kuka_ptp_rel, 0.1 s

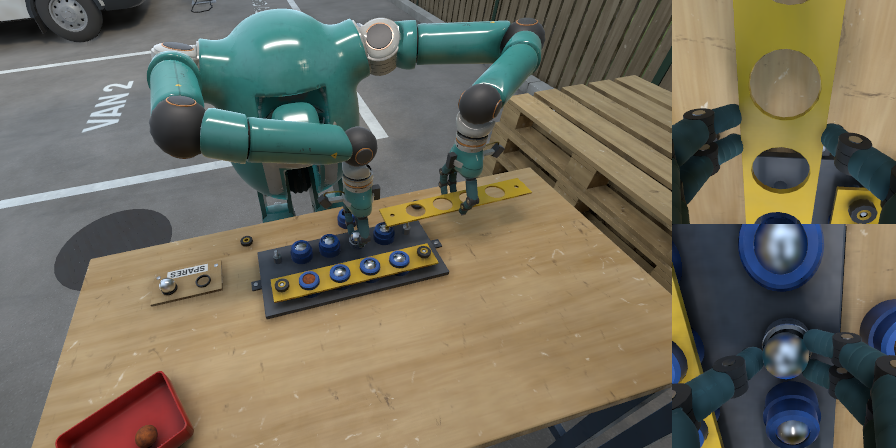R joints 106 21 -90 94 95 -73 -86, 370 84 893, 0 0 -100, -100 1 0, 25, tips 0 -22 144, 12 21 146, -12 20 146. L joints 61 86 -49 123 -88 87 52, 367 320 938, -2 1 -100, 100 0 -2, 52, tips 0 34 145, 12 -35 146, -12 -35 146. Torso joints 473. Base. Camera 924 -73 1493, -70 14 -70, 24 97 -5

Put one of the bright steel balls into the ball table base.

R: GRIP(30.3)
R: SET_thumb({thumb_x 0.0, thumb_y -1.6, thumb_z 0.2})
R: SET_index({index_x 0.0, index_y 1.8, index_z -0.1})
R: SET_middle({middle_x 0.0, middle_y 1.6, middle_z 0.0})
L: GRIP(36.5)
